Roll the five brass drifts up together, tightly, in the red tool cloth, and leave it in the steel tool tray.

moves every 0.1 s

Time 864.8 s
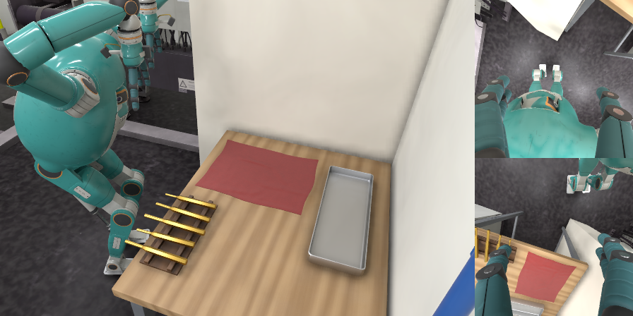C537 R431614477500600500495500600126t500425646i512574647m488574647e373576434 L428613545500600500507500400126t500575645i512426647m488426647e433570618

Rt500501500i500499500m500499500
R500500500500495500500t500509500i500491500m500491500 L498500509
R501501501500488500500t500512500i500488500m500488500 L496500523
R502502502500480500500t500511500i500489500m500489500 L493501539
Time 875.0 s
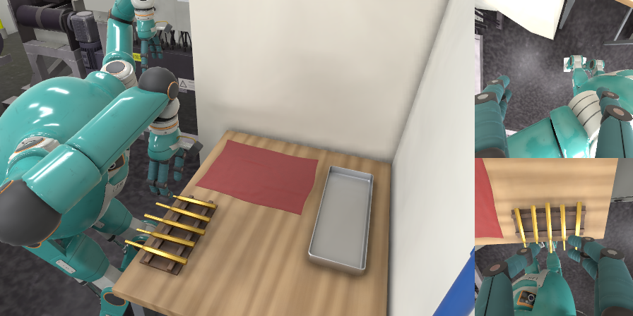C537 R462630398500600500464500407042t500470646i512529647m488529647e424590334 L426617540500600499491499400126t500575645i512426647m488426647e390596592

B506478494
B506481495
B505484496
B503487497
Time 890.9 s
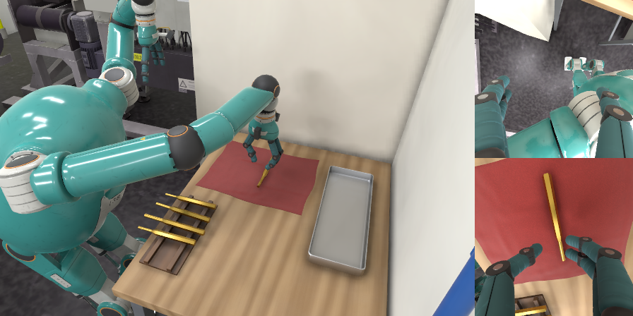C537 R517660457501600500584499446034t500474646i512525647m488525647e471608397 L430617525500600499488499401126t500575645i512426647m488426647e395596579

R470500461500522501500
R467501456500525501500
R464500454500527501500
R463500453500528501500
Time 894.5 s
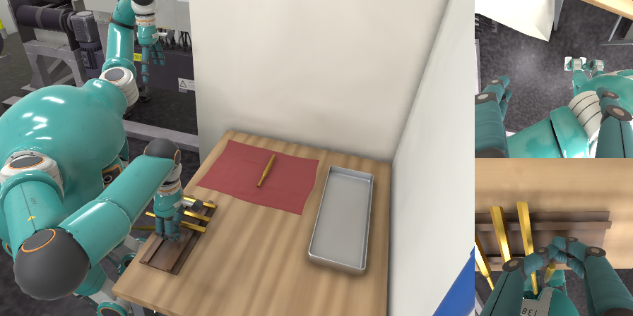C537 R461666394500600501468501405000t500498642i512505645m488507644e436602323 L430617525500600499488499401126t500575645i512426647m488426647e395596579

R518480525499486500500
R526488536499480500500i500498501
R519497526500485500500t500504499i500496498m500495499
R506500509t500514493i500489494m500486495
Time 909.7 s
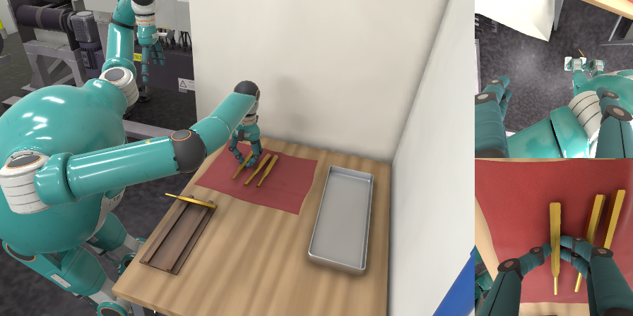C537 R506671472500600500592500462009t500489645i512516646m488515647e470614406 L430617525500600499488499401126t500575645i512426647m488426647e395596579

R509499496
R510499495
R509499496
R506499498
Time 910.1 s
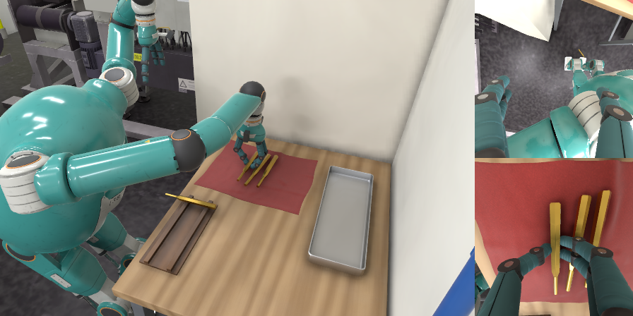C537 R510671470500600500592500462009t500489645i512516646m488515647e470614407 L430617525500600499488499401126t500575645i512426647m488426647e395596579

R503500499
hold
R501500500
hold
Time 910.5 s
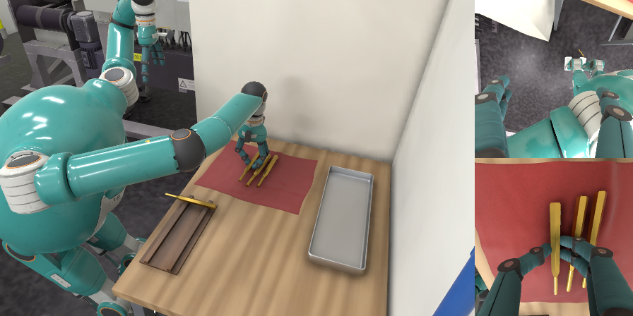C537 R510671470500600500592500462009t500489645i512516646m488515647e470614407 L430617525500600499488499401126t500575645i512426647m488426647e395596579

hold
hold
hold
hold
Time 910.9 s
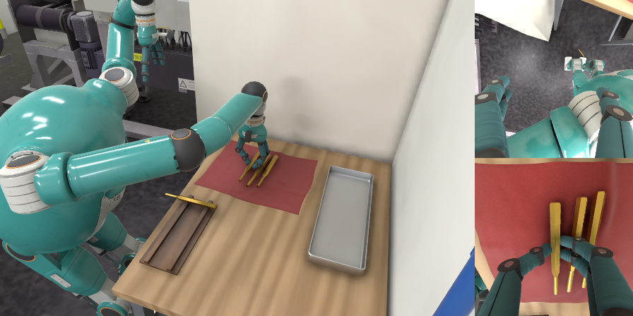C537 R511671470500600500592500462009t500489645i512516646m488515647e470614407 L430617525500600499488499401126t500575645i512426647m488426647e395596579

hold
hold
hold
R500501499t500514493i500489496m500488495
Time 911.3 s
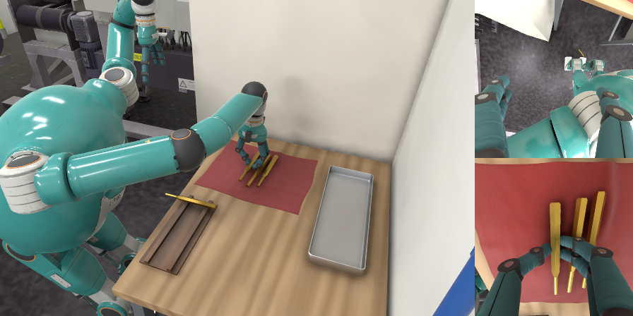C537 R511671470500600500592500462009t500489645i512516646m488515647e470614407 L430617525500600499488499401126t500575645i512426647m488426647e395596579

R500499500t500502499i500498499m500498499
R500488500t500499500i500501500m500501500
R499476499500501500500t500498500i500502500m500502500
R494472491500507500500t500497500i500503500m500503500
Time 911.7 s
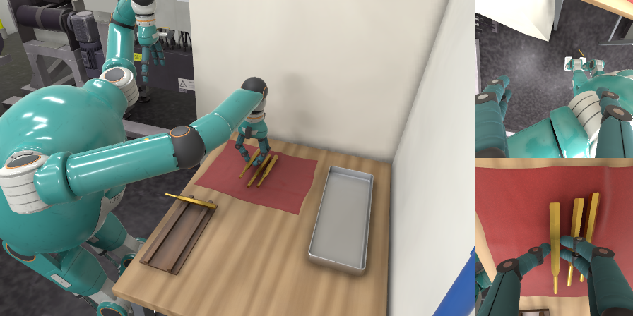C537 R510666470500600500592500461013t500487645i512517646m488516647e470612407 L430617525500600499488499401126t500575645i512426647m488426647e395596579

R487475483500515500500t500492500i500506500m500506500
R483486476500522500500t500488500i500508500m500508500
R480496471500527500500i500506500
R479501469500528501500i500503500
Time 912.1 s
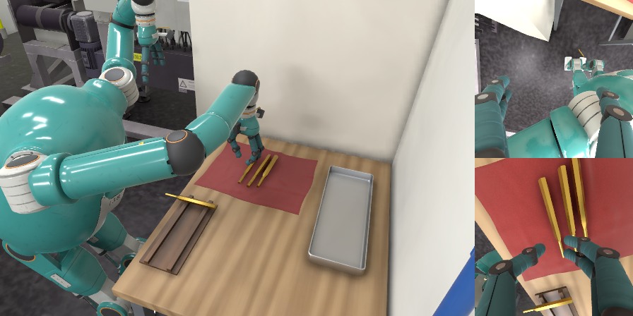C537 R503659460501600500576499435030t500477645i512524646m488523647e471607392 L430617525500600499488499401126t500575645i512426647m488426647e395596579

R478502469500528501500t500497500e499493462
R478501470500529501500e496492462
R478500470500529501500e495496464
R479501469500529500500e494497466
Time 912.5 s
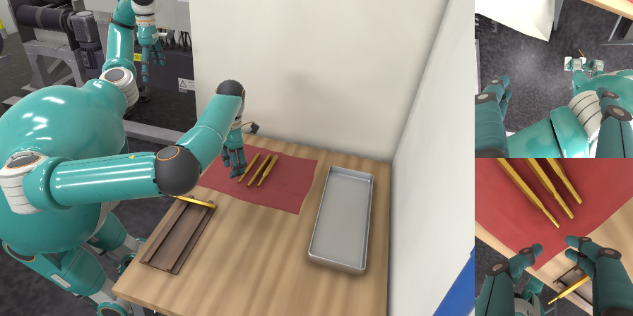C537 R493659446500600500541500409033t500474645i512525646m488525647e470605375 L430617525500600499488499401126t500575645i512426647m488426647e395597579

R479501469500528500500e491494465
R478501469500528501500
R479500470500528501500
R480501471499528501500
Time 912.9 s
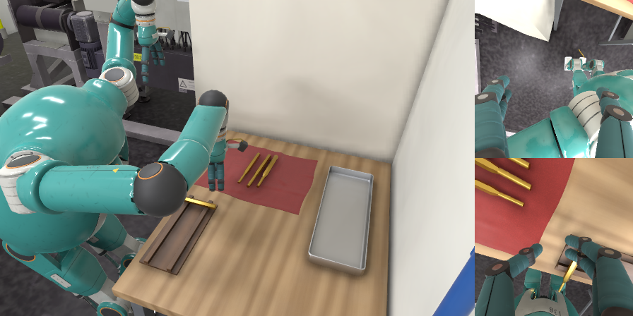C537 R484659433501600501499501400034t500474645i512525646m488525647e465602360 L430617525500600499488499401126t500575645i512426647m488426647e395596579

R481501473499526501500
R485501479500520500500
R490500485500514500500
R495500492500507501500
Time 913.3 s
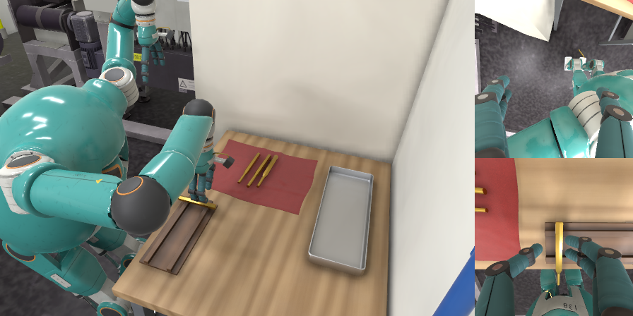C537 R477660423501600500468500405034t500474645i512525646m488525647e460601350 L430617525500600499488499401126t500575645i512426647m488426647e395596579

hold
hold
hold
R494505503t500504500i500495500m500494499
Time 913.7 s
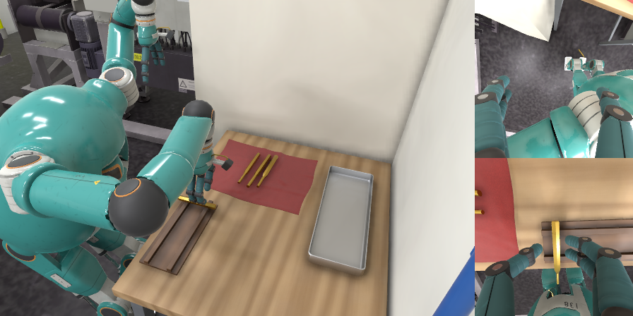C537 R477660422500600500466500406034t500474645i512525646m488525647e459601349 L430617525500600499488499401126t500575645i512426647m488426647e395596579

R488510506
R488514506m500495500
R491516504t500504500i500495500m500496500
R495514502t500504500i500495500m500496500
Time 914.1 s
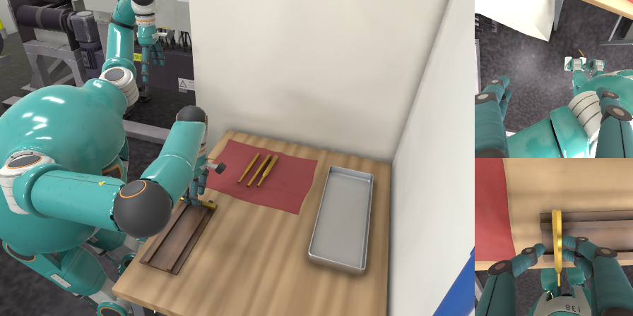C537 R472665425500600500466500406024t500478645i512520646m488519647e461603350 L430617525500600499488499401126t500575645i512426647m488426647e395596579

R499509501i500495500m500495500
R500505500t500504500i500501500m500501500
Rt500504500
Rt500502499i500497499m500498499
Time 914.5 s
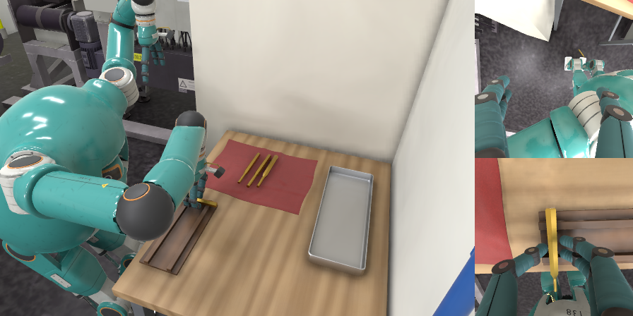C537 R472668425500600500466500406018t500483645i512518647m488517646e461605350 L430617525500600499488499401126t500575645i512426647m488426647e395596579

Rt500508496i500490497m500491497
Rt500504500i500495500m500496500
Rt500497502i500502501m500500501
Rt500505499i500496499m500497499
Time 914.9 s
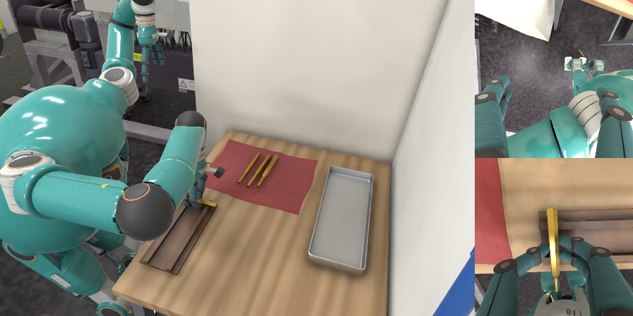C537 R472668425500600500466500406013t500485645i512515646m488515646e461605350 L430617525500600499488499401126t500575645i512426647m488426647e395596579

Rt500515493i500488495m500489495
Rt500522488i500483492m500483492
Rt500520490
Rt500520490i500483493m500483493
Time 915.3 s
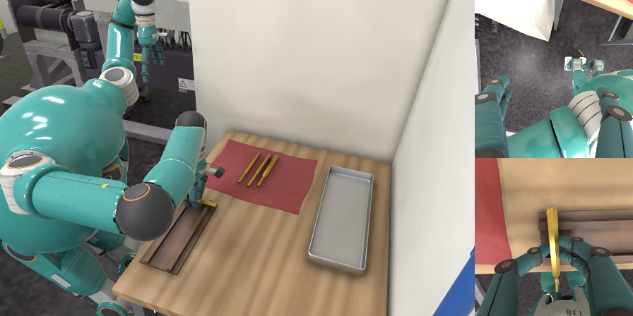C537 R472668425500600500466500406009t500487644i512513645m488513645e461605350 L430617525500600499488499401126t500575645i512426647m488426647e395596579

hold
hold
R501494500
R502487500500499500500
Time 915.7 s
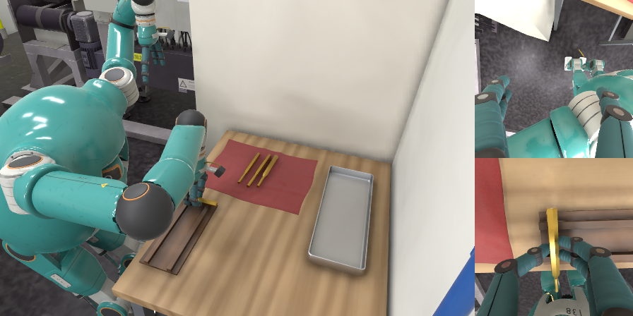C537 R472666425500600500466500406009t500487644i512513646m488513645e461604350 L430617525500600499488499401126t500575645i512426647m488426647e395596579

R506480503500496500500
R509476508500492500500
R513483519500483500500e507491520
R517494528500475500500
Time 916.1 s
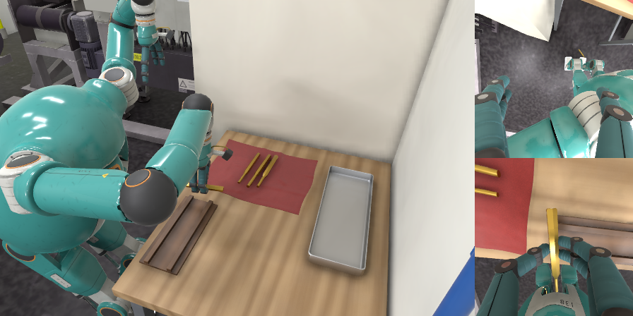C537 R477659430500600500486500401009t500487644i512513646m488513645e462601355 L430617525500600499488499401126t500575645i512426647m488426647e395596579

R519499532500472500500
R519500533500471500500
R519500533500471499500
R519500534500470499500
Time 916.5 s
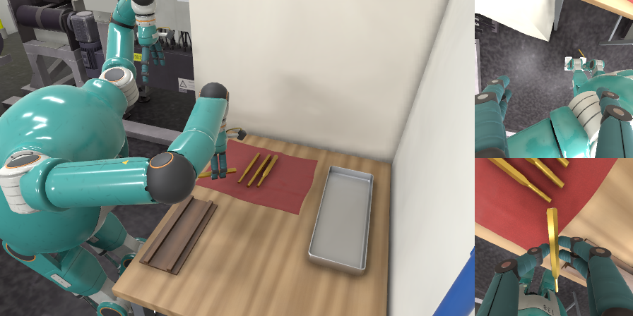C537 R485659445500600500530500405009t500487644i512513646m488513645e468603370 L430617525500600499488499401126t500575645i512426647m488426647e395596579

R519500534500470500500
R519499533500470500500
R518499532501471500500
R518499533501471499500
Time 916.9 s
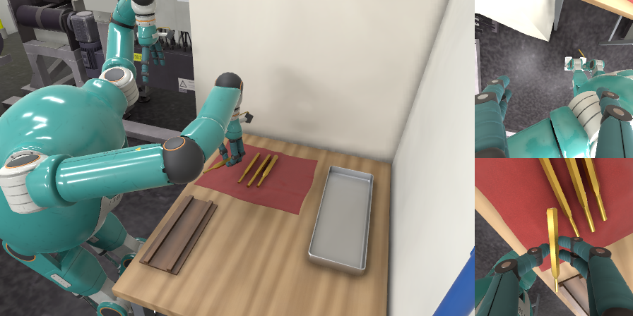C537 R494659460499600500569501427009t500487644i512513646m488513645e471606387 L430617525500600499488499401126t500575645i512426647m488426647e395596579

R519500533501471499500
R518501532500471500500
R514510525500477499500
R510520517500484499500
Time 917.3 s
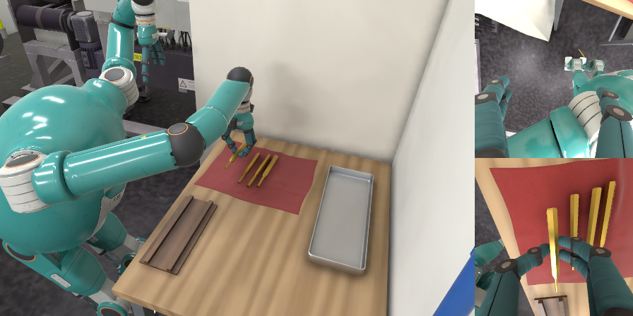C537 R501662472500600499591500458009t500487644i512513646m488513645e470609404 L430617525500600499488499401126t500575645i512426647m488426647e395596579

R506524508501492500500
R504523501
R506515497500500499500
R510506496
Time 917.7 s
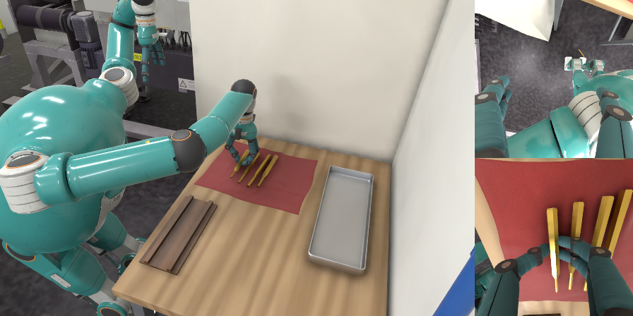C537 R504670473500600500593500462009t500487644i512513646m488513645e470614406 L430617525500600499488499401126t500575645i512426647m488426647e395596579

R511501496
R509500496
R505500497
hold
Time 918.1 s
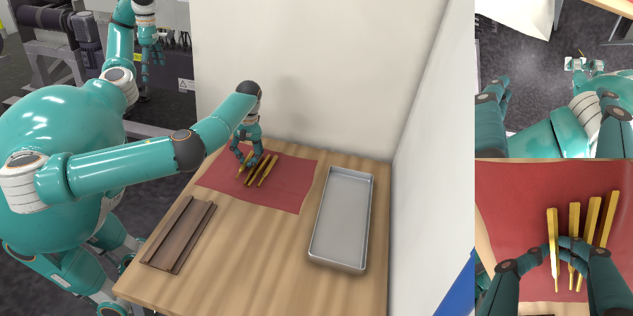C537 R507670472500600500593500462009t500487644i512513646m488513645e470614406 L430617525500600499488499401126t500575645i512426647m488426647e395596579

hold
hold
hold
R500500500
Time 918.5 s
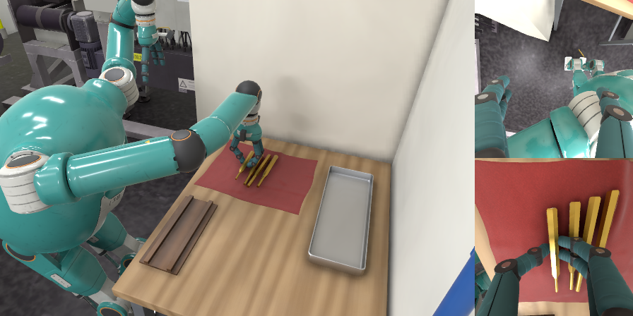C537 R507671472500600500593500462009t500487644i512513646m488513645e470614406 L430617525500600499488499401126t500575645i512426647m488426647e395596579

Rt500514494i500488495m500488496
R500501500t500504499i500496499m500496499
R500498500t500499500i500501500m500501500
R500486500t500498500i500502500m500502500
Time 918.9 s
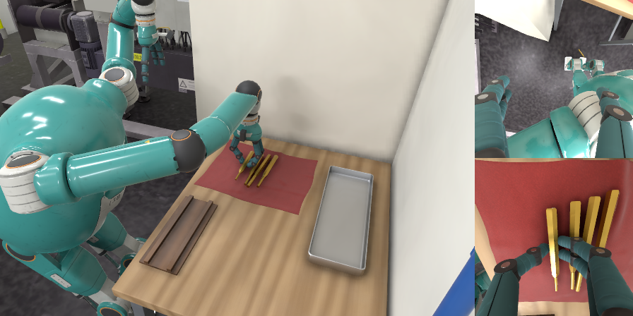C537 R507670472500600500593500462012t500485645i512514646m488514646e470614406 L430617525500600499488499401126t500575645i512426647m488426647e395596579

R498473497t500497499i500504500m500504500
R490468486500504500500t500495500i500506500m500506500
R481472472500508500500t500489501i500512501m500512501
R474481459500512500500t500489501i500511500
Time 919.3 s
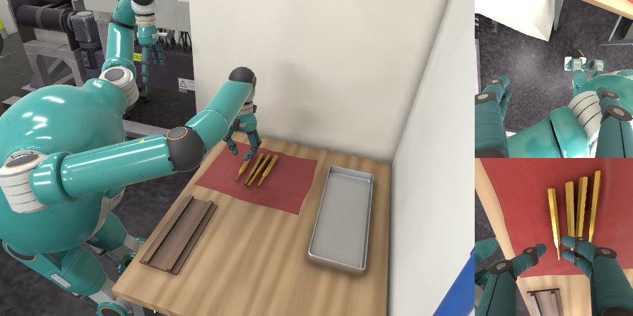C537 R503658465501600500590499457022t500480645i512519646m488519646e471607398 L430617525500600499488499401126t500575645i512426647m488426647e395596579

R468490452500514501500m500508501e500491440
R467494450500515501500i500504500m500504500e495491440
R467495450500515501500t500498500
R466494450500515501500
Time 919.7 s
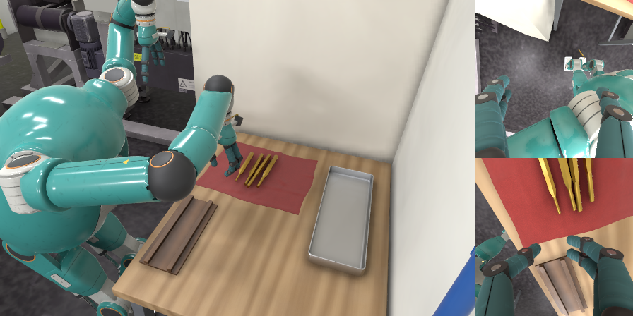C537 R486654441501600500577499436039t500472645i512527646m488527647e469603371 L430617525500600499488499401126t500575645i512426647m488426647e395596579

R466494450500515502500i500501500m500501500
R466494450499515502500
R466494449499514501500
R467494450500514501500e468492452
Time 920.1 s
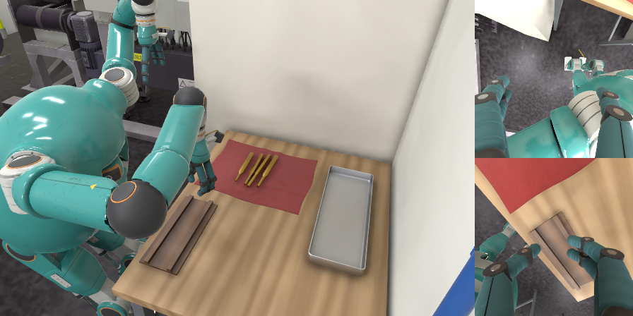C537 R473651422501600500563500422039t500471645i512528646m488528647e459601348 L430617525500600499488499401126t500575645i512426647m488426647e395596579

R468495453500514501500e464491454
R473495460500512501500
R480497470500509501500
R489499485499505501500
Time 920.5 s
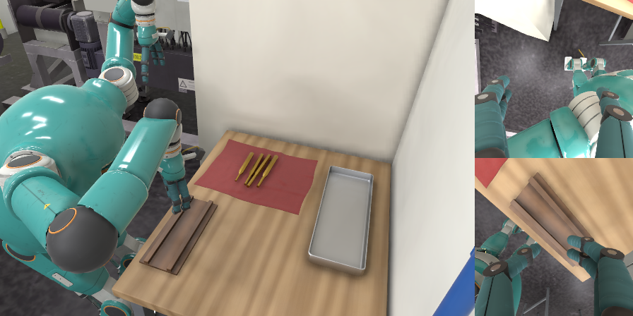C537 R462649404501600501548500412040t500471645i512528646m488528647e444599331 L430617525500600499488499401126t500575645i512426647m488426647e395596579

R497499496
hold
hold
B499500501
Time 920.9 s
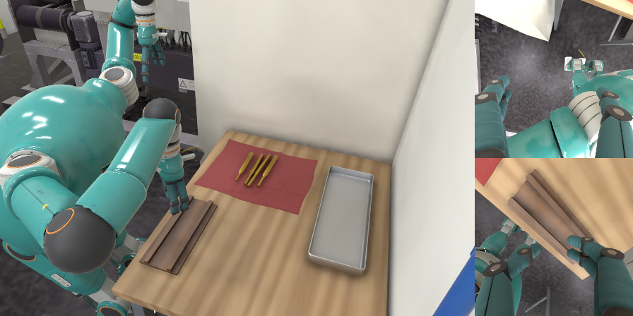C537 R461649403500600500547500412040t500471645i512528646m488528647e443598330 L430617525500600499488499401126t500575645i512426647m488426647e395596579

B493504505
B482510512
R498499502500500500500 B471515520
B460520528
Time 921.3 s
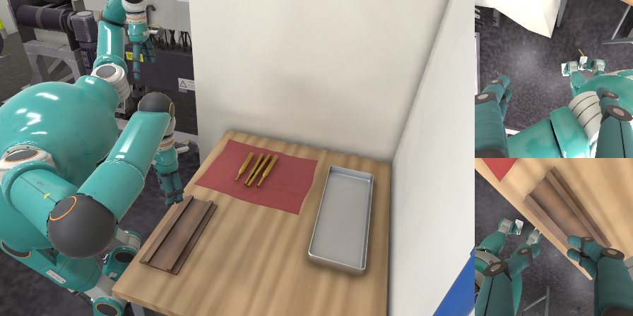C537 R455649413500600500551500414040t500471645i512528646m488528647e441598337 L418617533500600499493499400126t500575645i512426647m488426647e384596584

R497499501 B453524533
B448526536
B446527537
B447527537
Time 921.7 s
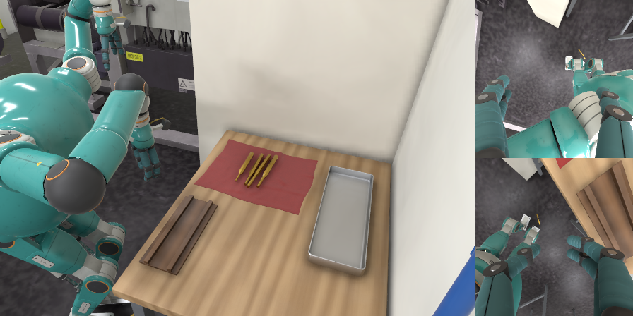C537 R436649436500600500560500420040t500471645i512528646m488528647e431598358 L386617552500600499504499400126t500575645i512426647m488426647e347596598

B450525535
B456522531
B464518525
B475513518
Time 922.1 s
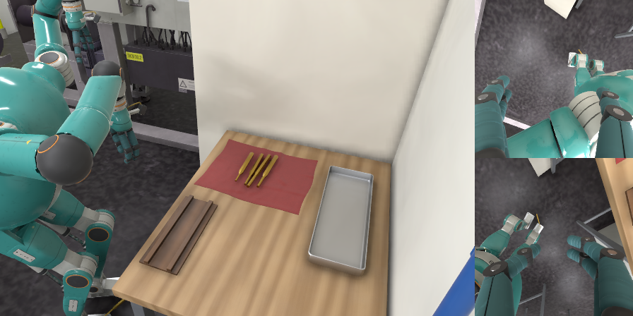C537 R419649452500600500567500426040t500471645i512528646m488528647e421598376 L359617563501600499513499401126t500575645i512426647m488426647e314596606

B487507510
hold
hold
hold
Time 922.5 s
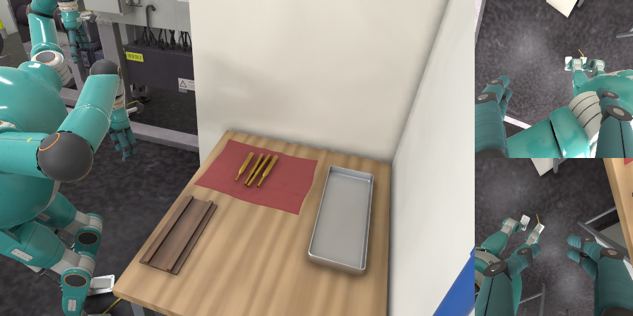C537 R418649454500600500568500426040t500471645i512528646m488528647e419598379 L357617564500600499514499401126t500575645i512426647m488426647e308596607

hold
hold
hold
hold
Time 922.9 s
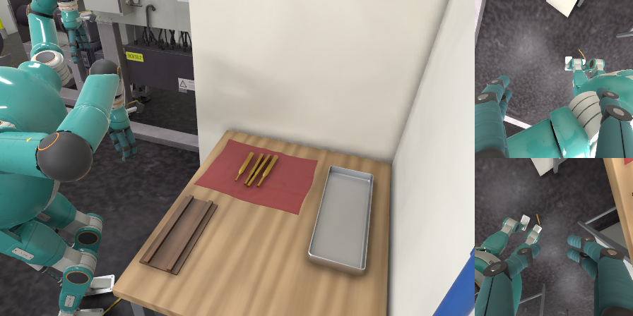C537 R418649454500600500568500426040t500471645i512528646m488528647e419598379 L357617564501600499514499401126t500575645i512426647m488426647e309596607

hold
B495503500
B484509500
B472516500
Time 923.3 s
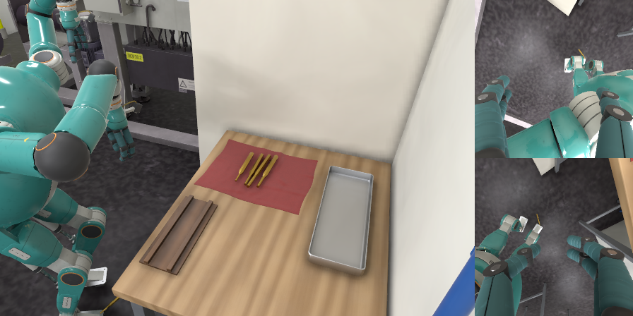C537 R416649455499600500568500426040t500471645i512528646m488528647e416599380 L355617565500600500514500401126t500575645i512426647m488426647e306596609

B462522501
B454527501
B449530501
B448530500
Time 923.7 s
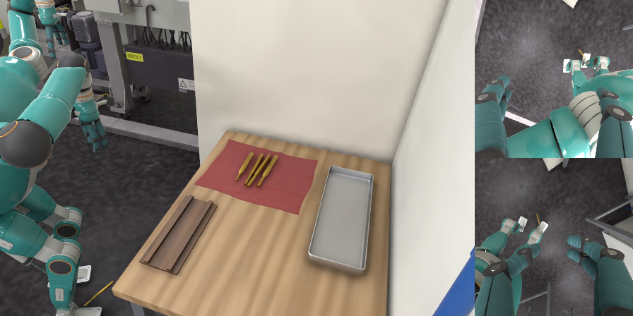C537 R394649464500600500568500427040t500471645i512528646m488528647e396598389 L333617574500600499514499401126t500575645i512426647m488426647e285596617

B450529500
B455526501
B462522501
B471517500
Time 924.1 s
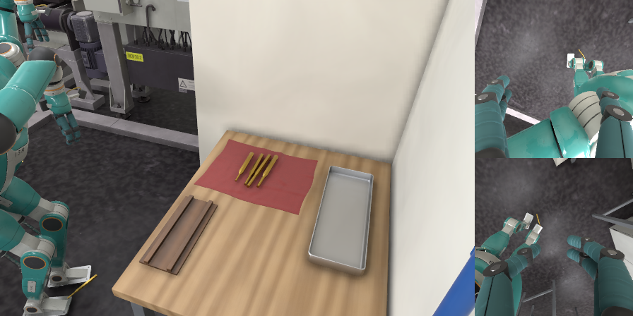C537 R370649474500600500568500427040t500471645i512528646m488528647e374598399 L308617584501600499514499401126t500575645i512426647m488426647e262596626

B482510500
hold
hold
hold
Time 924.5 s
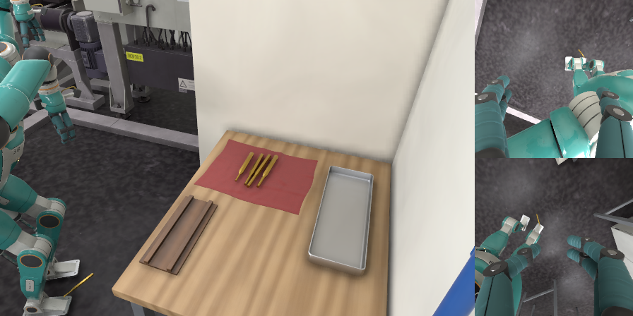C537 R367649475500600500568500427040t500471645i512528646m488528647e369598400 L306617585501600499514499401126t500575645i512426647m488426647e257596628

hold
hold
hold
hold
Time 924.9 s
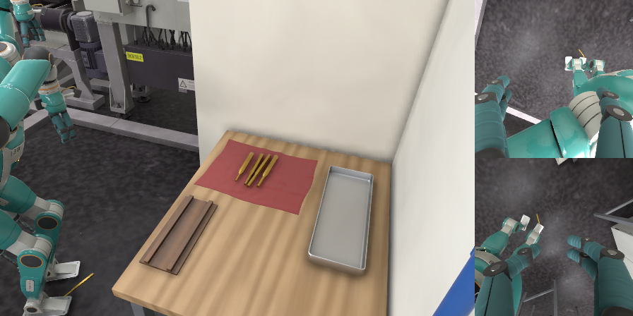C537 R367649475500600500568500427040t500471645i512528646m488528647e369598400 L306617585501600499514499401126t500575645i512426647m488426647e258596628

R501503500m500499500
R500514501t500504500i500495500m500495500
R499529502499501501500
R500545502t500504500
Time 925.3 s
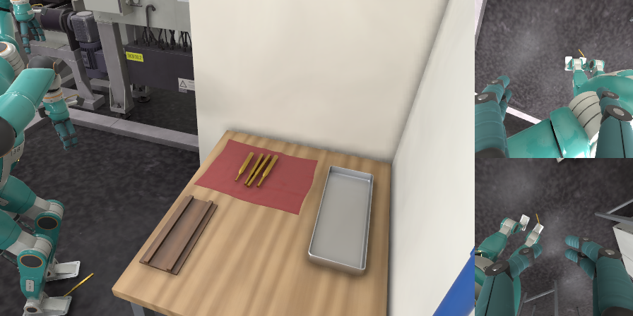C537 R367655475499600499567500426034t500474645i512525646m488525647e371602401 L306617585501600499514499401126t500575645i512426647m488426647e258596628

R500557502498501502500t500505499i500497499m500496499
R500564502498502502500t500501500i500499500m500499500e511532508
R500566503499502501500t500504499i500497499m500497499e509532507
R499566503499501501500t500499501i500500501m500501501
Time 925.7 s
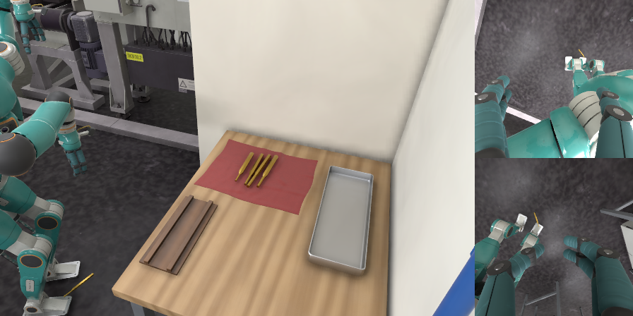C537 R367686477496600497566500425027t500478645i512522646m488521646e375616404 L306617585501600499514499401126t500575645i512426647m488426647e258596628

R499566503498501502500
R499567502498502502500
R500567502499502501500
R500566502499501501500e500538512
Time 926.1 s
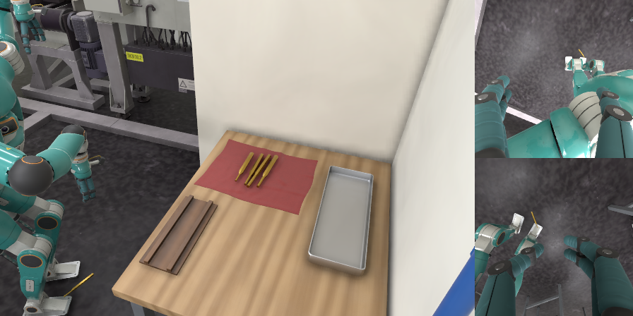C537 R366716478492600494564500423030t500476646i512523647m488523647e378635409 L306617585501600499514499401126t500575645i512426647m488426647e257596628

R500566503499501501500e499537514
R500565503499502501500e496539514
R500562502499502501500e494537514
R500551502499501501500
